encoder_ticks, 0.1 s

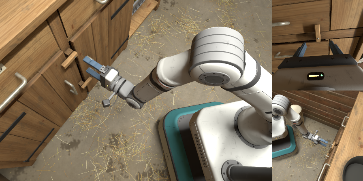R joints -65 55 113 21 -78 -94, 411 581 599, 71 71 -1, 1 0 100, 81. Torso joints 188. Camera 63 556 1267, 31 -19 -93, -21 -97 13
1304,2678,3328,2285,1158,978,81,188

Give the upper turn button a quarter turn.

1283,2664,3399,2302,1097,996,110,188
